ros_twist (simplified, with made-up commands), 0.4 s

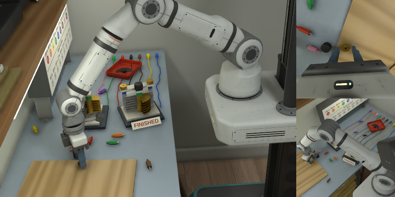R 624 211 37, -1 0 -100, -38 92 0, 41. Base. Camera 374 1312 924, 1 -85 -52, -100 3 -6

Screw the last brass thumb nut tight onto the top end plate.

twist: {linear: {x: 0.001, y: 0.000, z: -0.029}, angular: {x: 0.00, y: -0.02, z: 0.00}}
gripper: {position: 0.041}
cmd_vel: {linear: {x: 0.000, y: 0.000}, angular: {z: 0.000}}
